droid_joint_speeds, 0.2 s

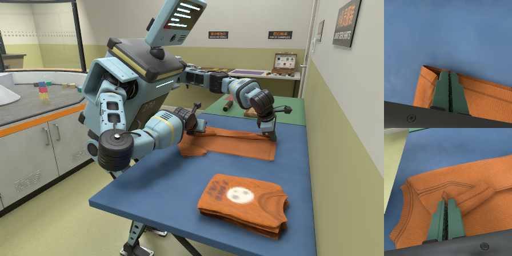R joints 89 53 -74 135 -98 40 -19, 361 -30 36, 1 84 -55, 100 1 3, 4. L joints 120 -12 -94 35 61 -91 45, 689 31 25, 29 40 -87, 2 -91 -41, 2. Torso joints 317. Base. Camera 705 -1007 439, -34 87 -35, 93 36 0

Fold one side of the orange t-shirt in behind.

[0.00, 0.01, 0.00, -0.01, 0.01, -0.01, -0.02, 0.95, 0.00, 0.00, 0.00, -0.01, 0.00, 0.00, 0.00, 0.95, 0.000, 0.000, 0.000, 0.00]
